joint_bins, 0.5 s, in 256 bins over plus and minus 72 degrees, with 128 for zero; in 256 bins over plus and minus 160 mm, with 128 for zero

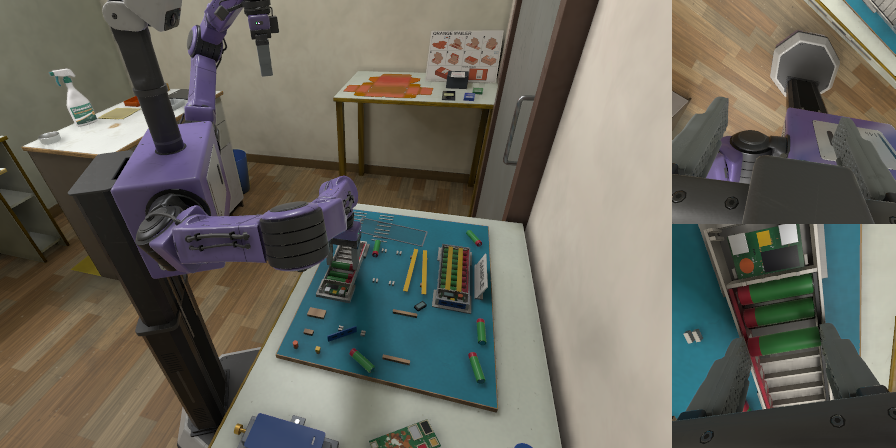R joints 114 39 59 119 76 80 168, 417 -118 59, 1 0 -100, -88 47 -1, 61. L joints 170 45 66 98 43 -163 130, 293 208 494, 0 0 -100, 0 -100 0, 94. Torso joints 806. Base. Camera 292 -845 723, 12 80 -59, 98 -19 -5

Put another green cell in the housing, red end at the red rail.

127 128 127 128 127 127 130 142 128 128 128 128 128 128 128 255 128 128 128 128
